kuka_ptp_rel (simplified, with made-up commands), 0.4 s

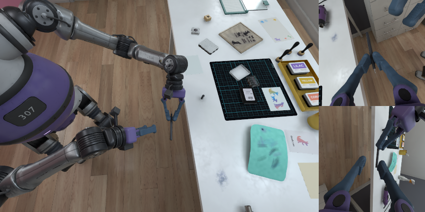R joints 58 -11 -60 70 -130 57 -66, 531 241 148, 28 72 -64, 66 34 67, 32. L joints 23 40 -2 91 -104 80 -46, 560 349 110, 44 -59 -68, -80 -60 0, 6. Torso joints 179. Camera 669 141 706, -27 33 -91, 76 65 0

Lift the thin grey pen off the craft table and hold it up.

R: PTP_REL {A1 0.12, A2 -0.63, A3 -0.09, A4 -1.68, A5 0.32, A6 -0.83, A7 -0.85}
L: PTP_REL {A1 1.30, A2 -0.42, A3 -2.40, A4 2.91, A5 4.14, A6 4.75, A7 -3.16}
L: GRIP(0.1)
SET_torso({t1 -0.8})
